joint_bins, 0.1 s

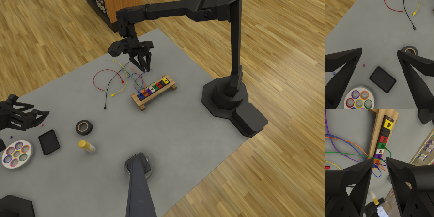R joints 36 22 88 20 99 -80, 307 -206 116, -56 0 -83, -75 -42 51, 23. L joints 40 -11 128 13 30 157, 336 207 128, 35 -44 -83, -80 -60 -2, 66. Camera -107 -33 647, 38 -24 -90, -53 -85 0

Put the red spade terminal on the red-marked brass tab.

127 133 120 129 130 168 91 128 128 128 128 128 128 255
